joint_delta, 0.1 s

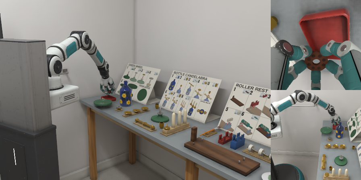R joints -14 65 62 1 26 -77, 833 194 72, 43 11 -89, -4 99 11, 33, tips 0 -24 146, 24 -8 146, 15 20 146, -14 20 146, -23 -8 146. Torso joints 694. Camera -773 -975 601, 84 48 -25, 50 -87 1

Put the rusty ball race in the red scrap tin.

R501503501501492499485t500508497i488506494m494488494r506491495l510504495
